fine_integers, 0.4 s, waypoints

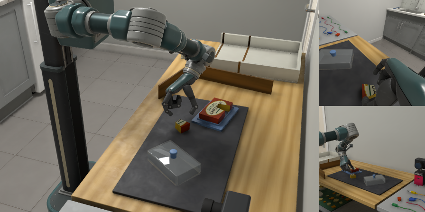R 467 -160 69, 28 -45 -85, -84 -54 1, 38, tips 16 10 117, 16 82 114, 6 44 74, -10 40 66, -21 39 60. Base. Camera 756 -1197 758, -28 80 -52, 94 33 0
46725,-16000,6913,24430,-13289,6989,3824,1572,963,11744,1551,8206,11440,634,4368,7429,-1014,4018,6598,-2127,3878,5967,0,0,0

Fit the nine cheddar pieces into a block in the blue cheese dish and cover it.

46801,-16435,6626,20966,-20646,2794,3241,1489,1572,11638,1551,7723,11350,613,4371,7225,-990,4118,6500,-2048,3951,5853,-1,-1,-4
